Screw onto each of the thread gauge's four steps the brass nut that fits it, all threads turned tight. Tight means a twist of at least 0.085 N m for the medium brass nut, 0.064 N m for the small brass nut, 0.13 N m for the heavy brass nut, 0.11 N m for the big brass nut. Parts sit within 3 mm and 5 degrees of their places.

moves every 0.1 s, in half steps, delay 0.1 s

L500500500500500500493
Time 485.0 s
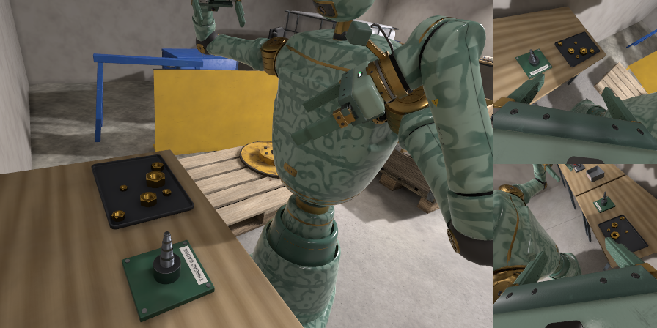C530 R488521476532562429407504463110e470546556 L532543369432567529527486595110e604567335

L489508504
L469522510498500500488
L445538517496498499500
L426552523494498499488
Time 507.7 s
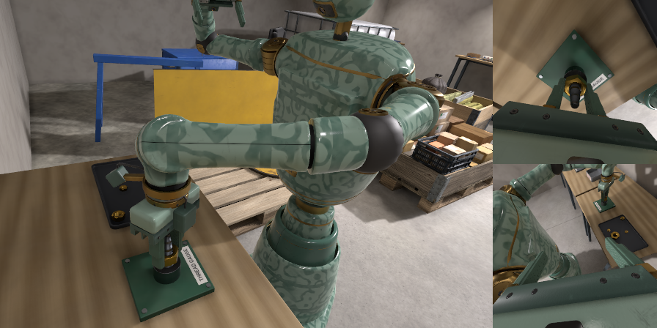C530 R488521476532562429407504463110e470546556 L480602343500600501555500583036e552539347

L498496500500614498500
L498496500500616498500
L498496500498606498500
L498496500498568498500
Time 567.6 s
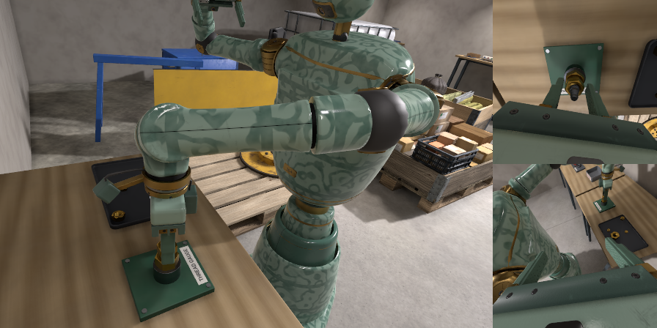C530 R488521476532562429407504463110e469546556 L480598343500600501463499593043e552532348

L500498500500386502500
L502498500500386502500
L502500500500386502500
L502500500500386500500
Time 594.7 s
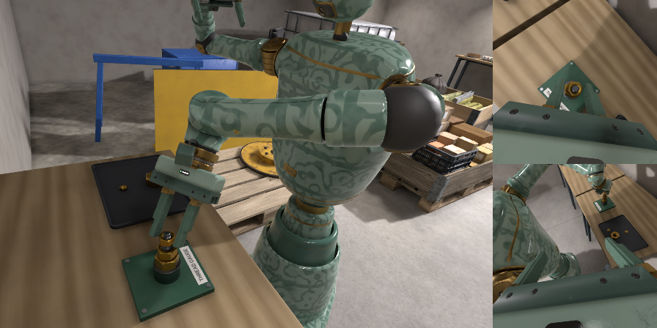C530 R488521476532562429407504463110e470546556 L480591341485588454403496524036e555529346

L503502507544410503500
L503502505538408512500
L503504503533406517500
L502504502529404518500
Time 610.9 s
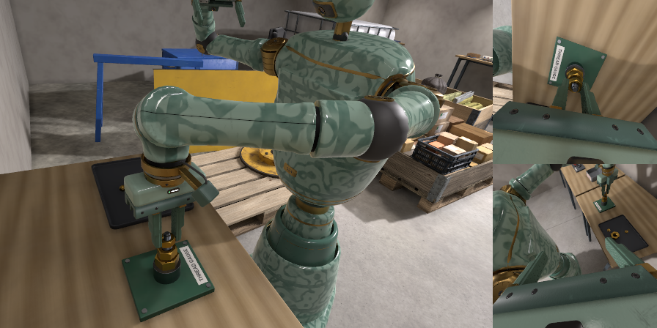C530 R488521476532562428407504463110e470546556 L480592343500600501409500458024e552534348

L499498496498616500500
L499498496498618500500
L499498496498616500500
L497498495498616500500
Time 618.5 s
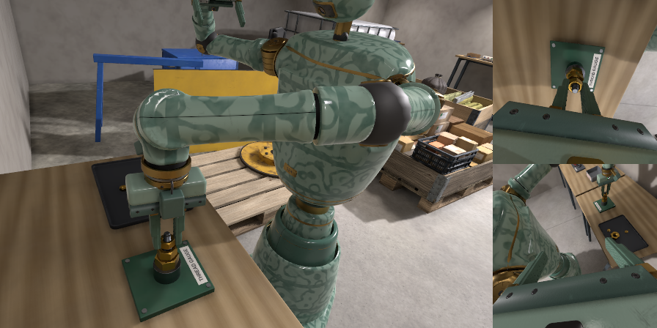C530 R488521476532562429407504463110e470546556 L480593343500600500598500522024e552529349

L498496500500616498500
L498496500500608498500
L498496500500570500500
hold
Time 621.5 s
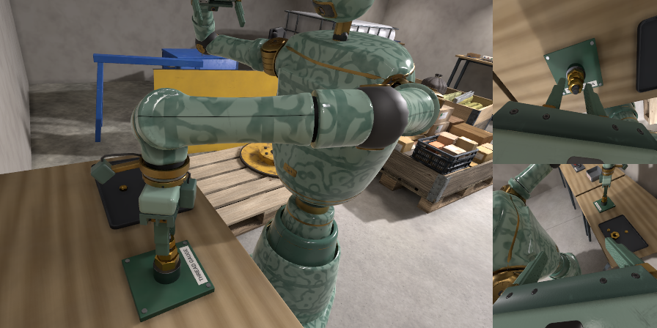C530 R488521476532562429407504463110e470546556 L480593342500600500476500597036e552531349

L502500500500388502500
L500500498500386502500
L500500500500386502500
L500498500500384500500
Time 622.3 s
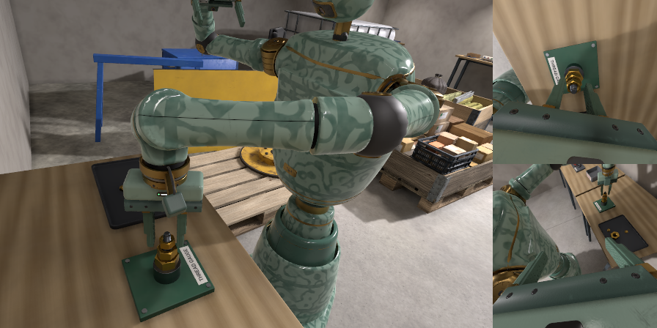C530 R488521476532562429407504463110e470546556 L480593343500600500406500466036e552534348

L500498500500386500500
L502500500500386500500
L502500500500392502500
L502500500500420502500
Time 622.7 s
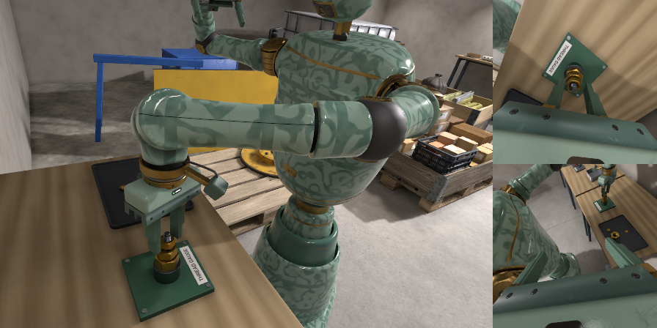C530 R488521476532562429407504463110e470546556 L480593342500600500462500408036e552535347

L502500500500456500481
L500500502500482500500
L500498502500500500500
L500498500500524500500
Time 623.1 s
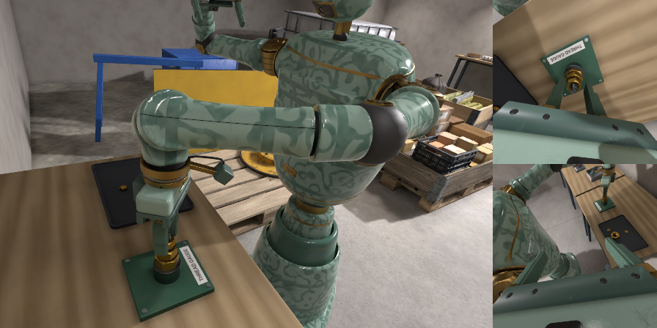C530 R488521476532562429407504463110e470546556 L480593343500600500490500400036e552536347

L502498500500548500500
L502498500500576500500
L500498498500600500500
L500498498500612500500
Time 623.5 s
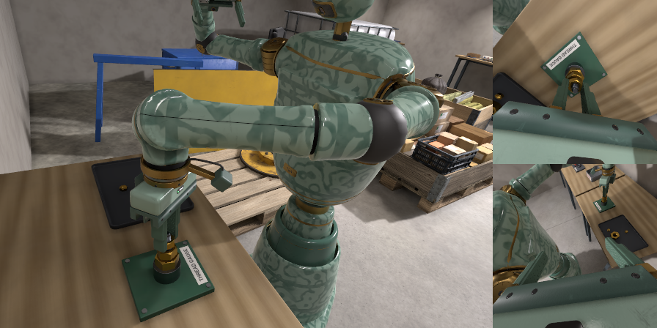C530 R488521476532562429407504463110e470546556 L480593343500600501450500413024e552535347

L501498496498616498492
L501498496498616498500
L499498496500614498500
L499498496500614498500
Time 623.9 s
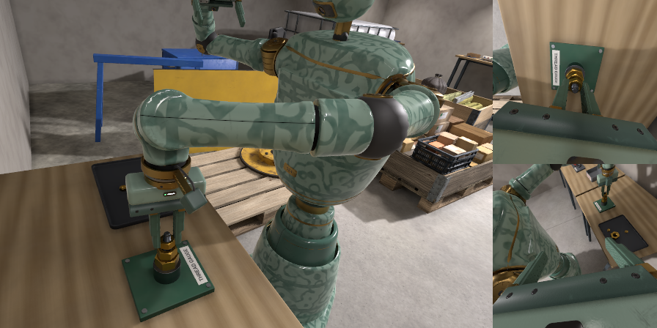C530 R488521476532562428407504462110e470546556 L480593343500600501402500479023e552533348

L499498496498616500500
L499498496498616500500
L497498495498616500500
L497498495498614500500
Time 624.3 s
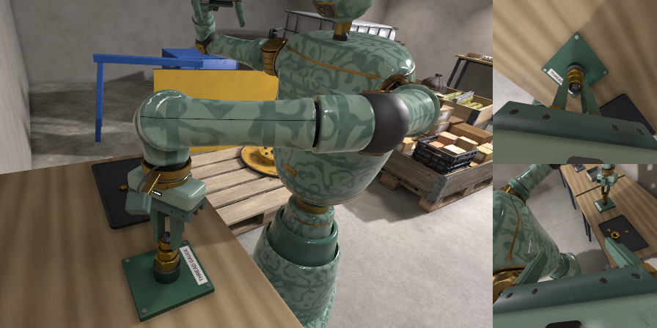C530 R488521476532562428407504462110e470546556 L480593343500600501419500558023e552532348

L497498495498616500500
L497498495498616500500
L497498495498614498500
L495498497498614498500
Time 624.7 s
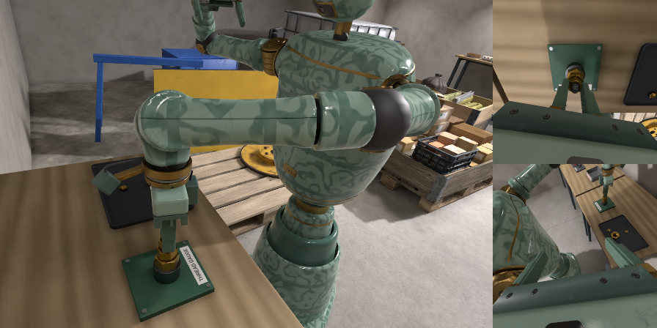C530 R488521476532562429407504462110e470546556 L481594343500600501489499599023e552531348

L495496497498616500500
L495496497500616500500
L497496497500616500500
L496496499500614500500
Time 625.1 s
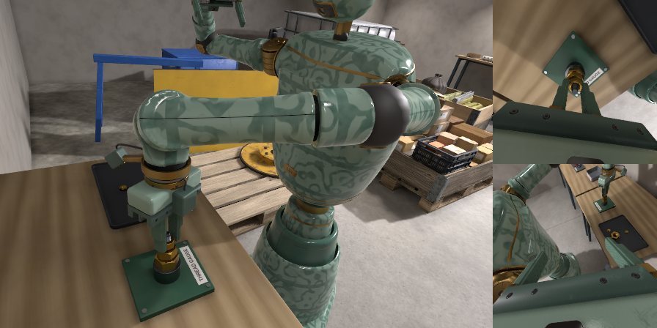C530 R488521476532562429407504462110e470546556 L481594343501600500567499575023e552530349

L496496499500614500500
L496496499500616498500
L496496499500614498500
L498496500500614498500
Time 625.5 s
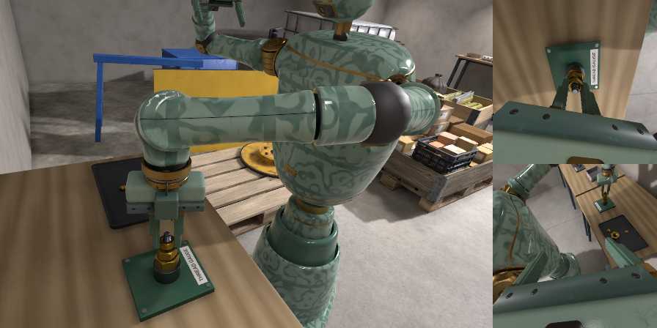C530 R488521476532562429407504463110e470546556 L480594343500600500600500501024e552529349

L498496500500608498500
L498496500500570498500
hold
hold
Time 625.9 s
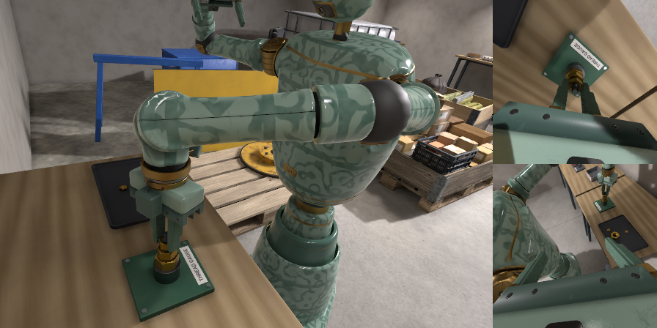C530 R488521476532562429407504463110e470546556 L480594343500600500582500443023e552529349

L498496500498500500500
hold
L500500500500500500500
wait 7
L500500500500498500513
L500498500498488500500
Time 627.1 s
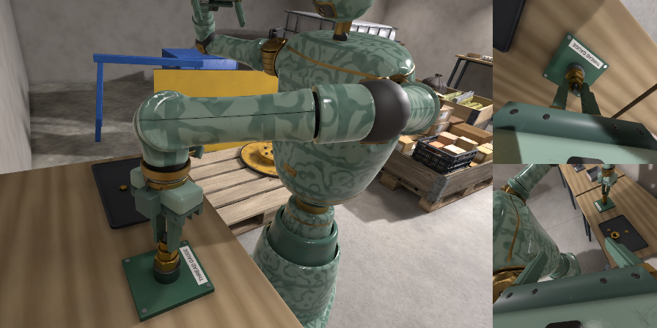C530 R488521476532562429407504463110e470546556 L480594343500600500582500443023e552529349

L498496500498472500500
L500496500500438502500
L502498500500404502500
L502500500500388502500
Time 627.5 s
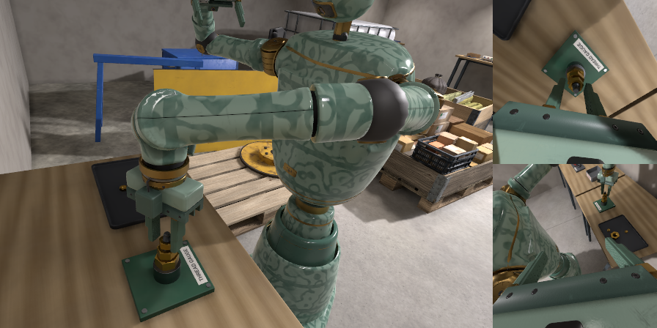C530 R488521476532562429407504463110e470546556 L480593342500600500596500472036e551529349

L500498500500386502500
L500498500500386502500
L502500500500386502500
L502500500500384502500
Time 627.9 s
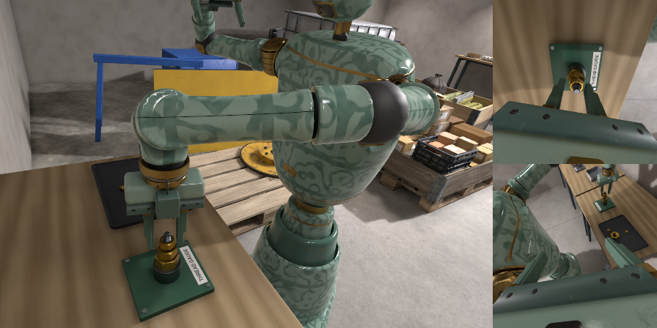C530 R488521476532562429407504463110e470546556 L480593342500600500586500552036e551529349

L502500500500384502500
L500498500500386502500
L500498502500384502500
L502498502500386502500
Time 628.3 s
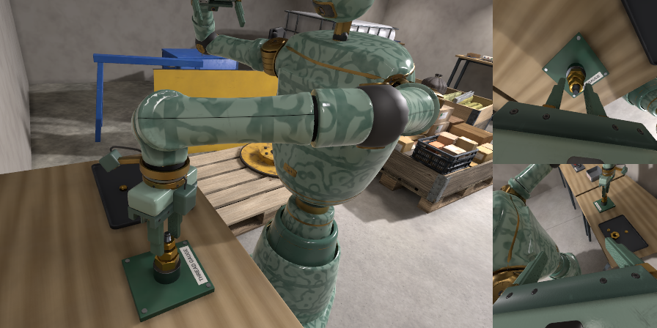C530 R488521476532562429407504463110e470546556 L480593342500600500518500598036e551530349

L502500500500386502500
L502500500500386502500
L502500500500386502500
L500498500500388500500
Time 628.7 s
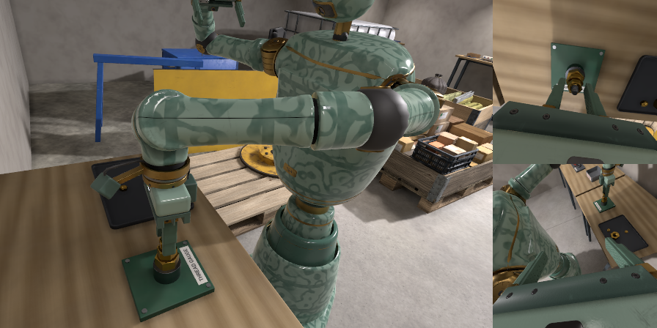C530 R488521476532562429407504463110e470546556 L480593343500600500447500585036e552531348

L500498500500386500500
L500500500500384502500
L502500500500386502500
L502498500500384502500
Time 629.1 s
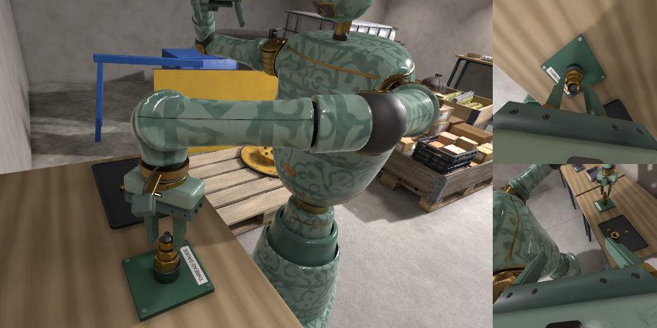C530 R488521476532562429407504463110e470546556 L480593342500600500400500508036e552533348

L502500500500386500500
L500500500500386500500
L500500502500386502500
L502498502498386502500
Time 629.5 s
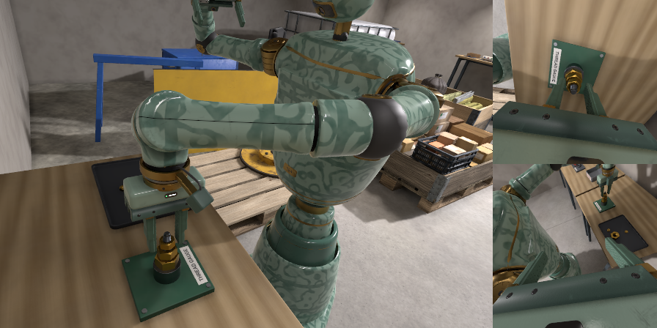C530 R488521476532562429407504463110e470546556 L480594342500600501428500431036e552534348

L502498500500392500500
L500500500500422500500
L500500500500454500477
L502500500
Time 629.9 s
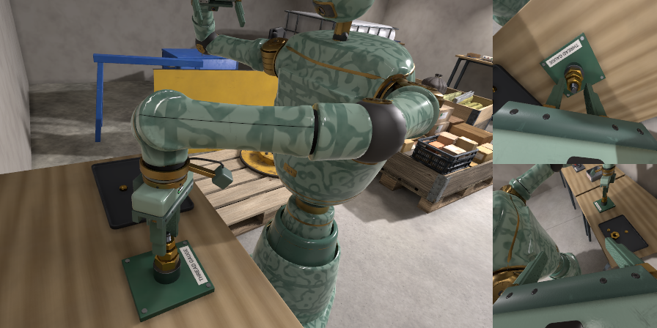C530 R488521476532562429407504463110e470546556 L480594342500600500486500401036e552536348

L500498498498500502500
L500498498500524502500
L500498498500546500500
L500498498500574500500
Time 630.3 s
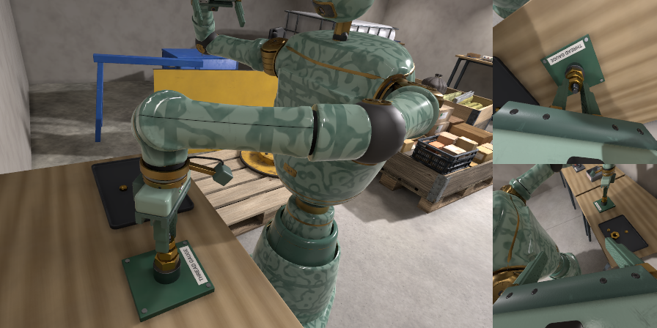C530 R488521476532562429407504463110e470546556 L480594343500600501484501401023e552536347

L500498498500594500500
L501498496500604500500
L501498496500606500500
L501498496498608500500
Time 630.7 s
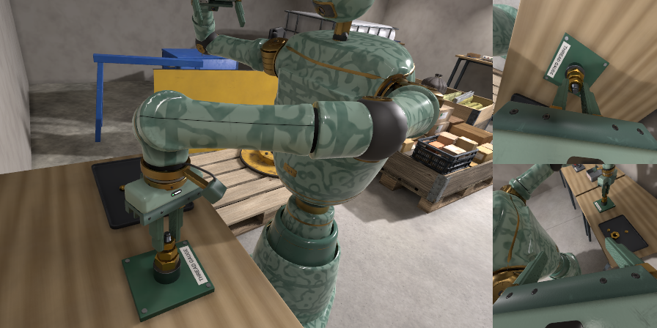C530 R488521476532562428407504463110e470546556 L480594343500600501423500437023e552534348

L499498496498608498500
L499498496498606498500
L499498496498608500500
L499498496500608500500
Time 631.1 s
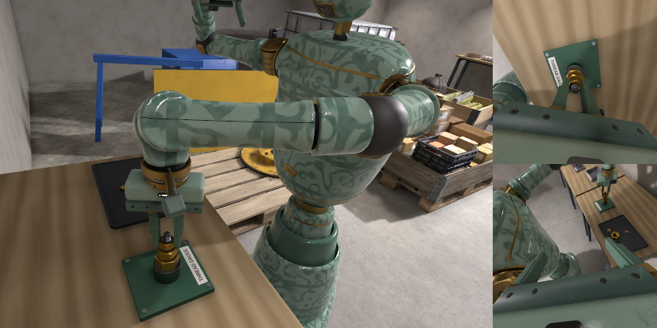C530 R488521476532562428407504462110e470546556 L480594343500600501400500509023e552533348

L497498495498606498500
L497498495498608500500
L497498495498608500500
L497498495498608500500
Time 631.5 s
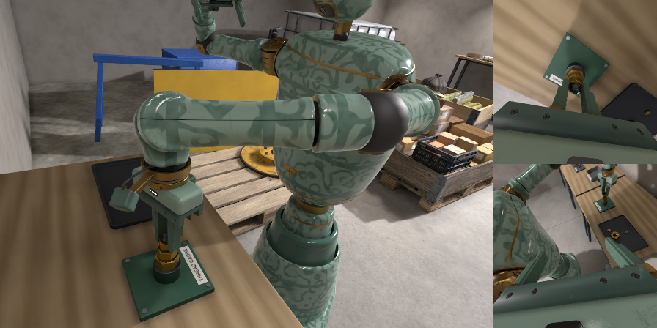C530 R488521476532562429407504462110e470546556 L481594343500600501435500576023e552532348

L497498495500608500500
L495496495500608500500
L495496497498608500500
L495496497498608500500
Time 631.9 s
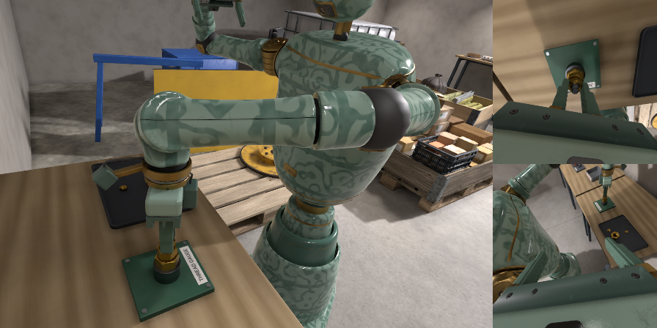C530 R488521476532562429407504462110e470546556 L481594343501600501506499600023e552531349

L495496497500608500500
L494496499500608500500
L496496499500608500500
L496496499500608498500
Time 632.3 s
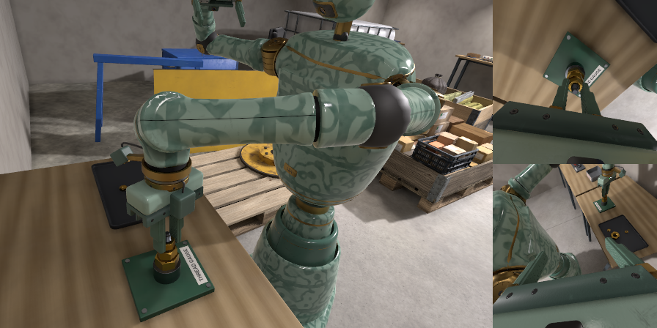C530 R488521476532562429407504462110e470546556 L480594343500600500575500566023e552530349

L496496499498606498500
L496496499500606498500
L496496499500604498500
L498496500500590500500
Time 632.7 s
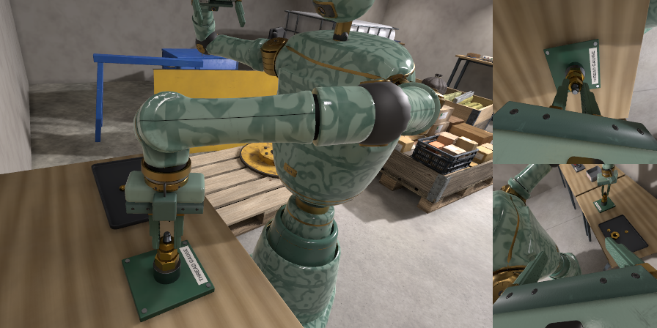C530 R488521476532562429407504463110e470546556 L480594342500600500600500497023e552529349

L498496500498572500500
L498496500498554500500
L498496500500542500500
L498496500498530500500
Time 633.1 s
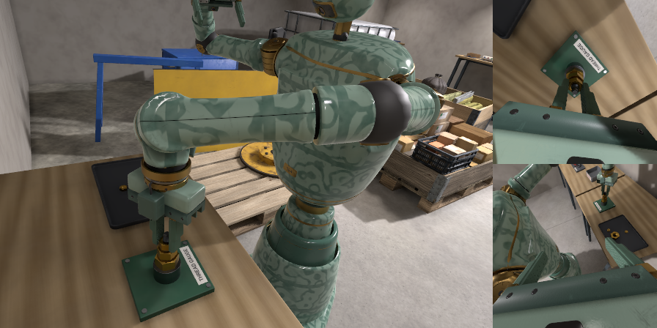C530 R488521476532562429407504463110e470546556 L480594343500600500587500451023e552529349

L498496500498520500500
L498496500500512500500
L498496500498508500500
L498496500498506500500
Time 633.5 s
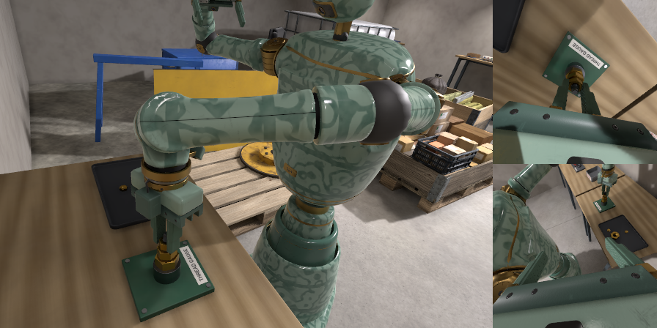C530 R488521476532562429407504462110e470546556 L480594343499600500581501441023e552529349

hold
L500496500498506500500
L500500500500500500500
hold
hold
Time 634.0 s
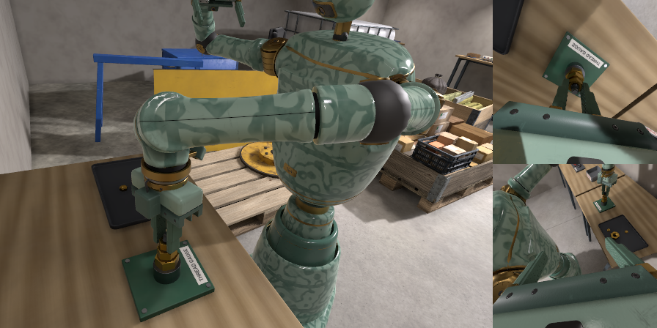C530 R488521476532562429407504463110e470546556 L480594343500600500580500440023e552529349

hold
hold
L500500500500500500513
hold
hold
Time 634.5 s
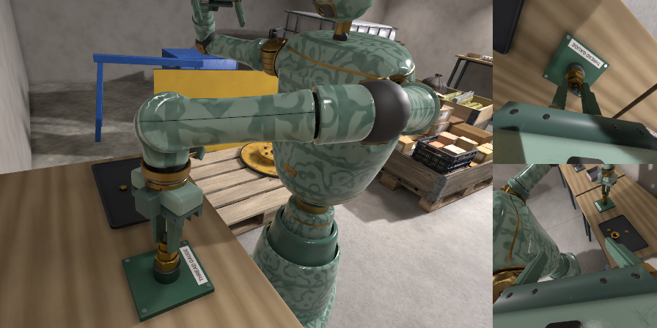C530 R488521476532562429407504463110e470546556 L480594342500600500580500440036e552529349

hold
L502488502500490500500
L502470502500472500500
L499450504500450502500
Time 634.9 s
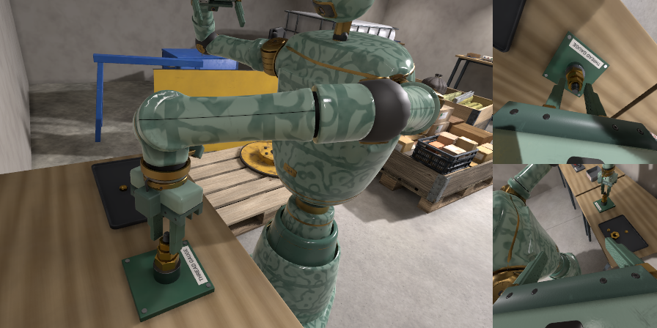C530 R488521475532562429407504463110e470546556 L480592343500600500585500448036e552527349

L498438510501430504500
L496450530503422513500
L492478558505422524500
L488496577507422532497
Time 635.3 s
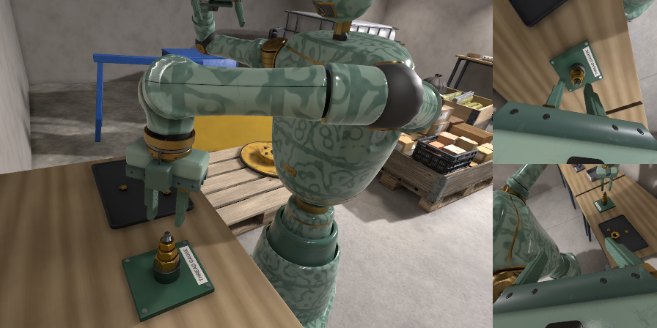C530 R488521476532562429407504462110e470546556 L479583349491600500600509498036e556523347

L484504584513422535500
L483506586519422537500
L483512588523426536500
L485520591527428535500
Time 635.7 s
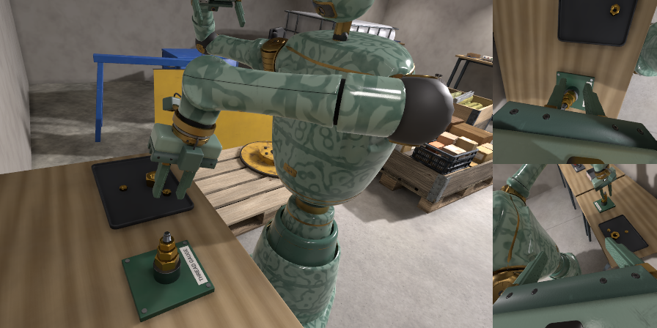C530 R488521476532562429407504462110e470546556 L476584367467594499580529553033e562526343

L484528593532430533500
L484534593536434532500
L484542593537438528500
L484548593537442526500
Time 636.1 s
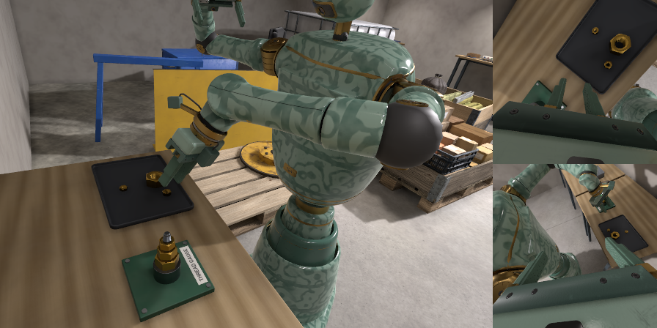C530 R488521475532562429407504462110e470546556 L473591386447585500539524589033e559536343

L485550589537446526500
L487544579536454524500
L491532561529466518500
L494520538518478512500
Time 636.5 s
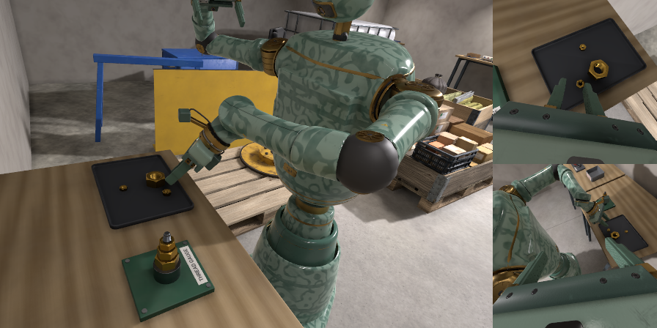C530 R488521476532562429407504462110e470546556 L470600403434576500504503600033e552551347

L497508516
hold
L502500500
hold
L497512497500504500500
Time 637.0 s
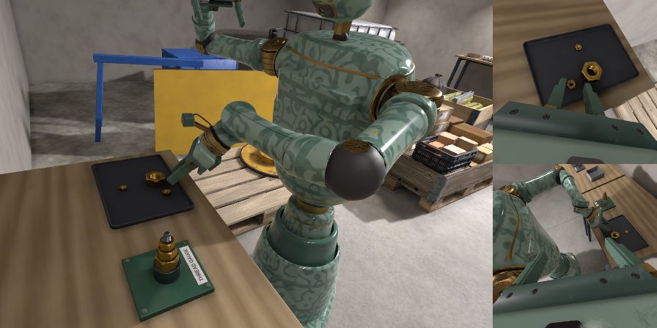C530 R488521476532562429407504462110e470546556 L470601405433574500500500600033e551553348

L485536493500512500500
L479550491500514500500
L483548494
L492534500
